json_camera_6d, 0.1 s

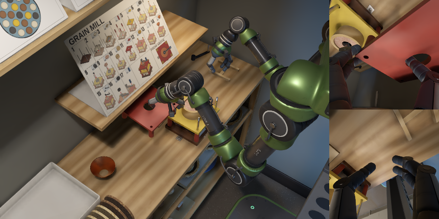R 246 -188 1866, -1 66 76, 92 -30 27, 32, tips 0 -25 145, 12 24 146, -12 24 146. L 5 -18 1606, -6 30 95, -99 8 -8, 82, tips 0 48 145, 12 -51 147, -12 -50 147. Base. Camera 1427, 1 -65 -76
{"right": {"position": [0.246, -0.188, 1.866], "rotation": [-0.401, -0.696, 0.596, 0.916, -0.295, 0.271], "gripper": 0.032, "thumb": [0.000, -0.025, 0.145], "index": [0.012, 0.024, 0.146], "middle": [-0.012, 0.024, 0.146]}, "left": {"position": [0.005, -0.018, 1.606], "rotation": [0.098, 0.951, -0.292, -0.994, 0.077, -0.083], "gripper": 0.082, "thumb": [0.000, 0.048, 0.145], "index": [0.012, -0.051, 0.147], "middle": [-0.012, -0.050, 0.147]}, "base": [0.000, 0.000, 0.000]}

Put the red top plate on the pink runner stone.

{"right": {"position": [0.246, -0.188, 1.866], "rotation": [-0.401, -0.695, 0.597, 0.916, -0.295, 0.271], "gripper": 0.032, "thumb": [0.000, -0.025, 0.146], "index": [0.012, 0.024, 0.146], "middle": [-0.012, 0.024, 0.146]}, "left": {"position": [0.060, -0.057, 1.588], "rotation": [0.088, 0.949, -0.302, -0.995, 0.070, -0.068], "gripper": 0.067, "thumb": [0.000, 0.011, 0.137], "index": [0.012, -0.020, 0.144], "middle": [-0.012, -0.019, 0.143]}, "base": [0.000, 0.000, 0.000]}
